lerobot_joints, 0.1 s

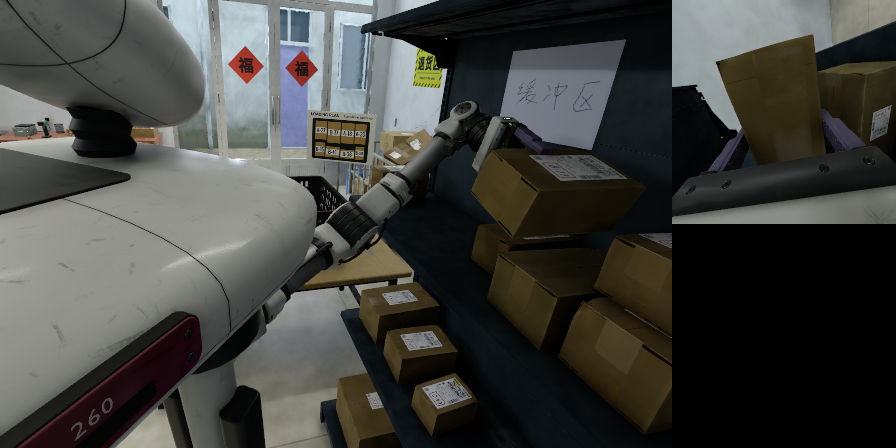R joints 18 100 30 37 55 111 142, 629 -424 759, -77 -56 -30, 24 18 -95, 90. Torso joints 676. Base. Camera -62 -333 901, 86 33 -39, 38 -92 5
{"j1.pos": 17.8, "j2.pos": 99.9, "j3.pos": 30.4, "j4.pos": 37.1, "j5.pos": 54.7, "j6.pos": 110.6, "j7.pos": 142.1, "grip.pos": 82, "t1.pos": 676.2, "forward.pos": 0.0, "left.pos": 0.0, "turn_left.pos": 0.0}

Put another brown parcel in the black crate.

{"j1.pos": 17.7, "j2.pos": 99.7, "j3.pos": 30.1, "j4.pos": 37.2, "j5.pos": 54.4, "j6.pos": 110.4, "j7.pos": 142.0, "grip.pos": 73, "t1.pos": 676.4, "forward.pos": 7.4, "left.pos": 1.0, "turn_left.pos": 0.3}
